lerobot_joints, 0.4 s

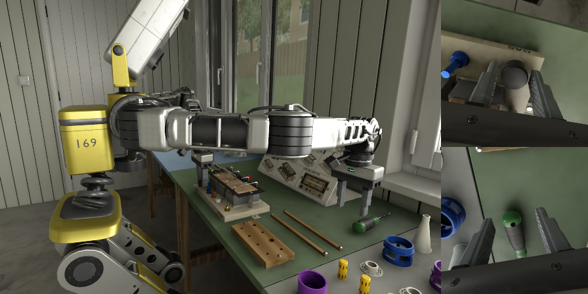R joints 90 43 -95 61 92 -85 8, 562 -340 83, 0 0 -100, -17 98 0, 53. L joints 98 33 -114 131 -98 71 -80, 291 99 40, 0 0 -100, -3 100 0, 39. Torso joints 302. Base. Camera -6 -779 398, 38 89 -23, 92 -39 -1
{"right_j1.pos": 89.8, "right_j2.pos": 42.7, "right_j3.pos": -95.1, "right_j4.pos": 60.7, "right_j5.pos": 92.4, "right_j6.pos": -85.3, "right_j7.pos": 7.9, "right_grip.pos": 48, "left_j1.pos": 98.2, "left_j2.pos": 33.3, "left_j3.pos": -113.9, "left_j4.pos": 131.2, "left_j5.pos": -97.8, "left_j6.pos": 70.9, "left_j7.pos": -80.4, "left_grip.pos": 35, "t1.pos": 302.2, "forward.pos": 0.0, "left.pos": 0.0, "turn_left.pos": 0.0}

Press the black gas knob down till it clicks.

{"right_j1.pos": 89.8, "right_j2.pos": 42.7, "right_j3.pos": -95.1, "right_j4.pos": 60.6, "right_j5.pos": 92.4, "right_j6.pos": -85.3, "right_j7.pos": 7.9, "right_grip.pos": 48, "left_j1.pos": 100.2, "left_j2.pos": 34.0, "left_j3.pos": -111.9, "left_j4.pos": 132.0, "left_j5.pos": -94.7, "left_j6.pos": 72.3, "left_j7.pos": -81.1, "left_grip.pos": 35, "t1.pos": 302.3, "forward.pos": 0.0, "left.pos": 0.0, "turn_left.pos": 0.0}
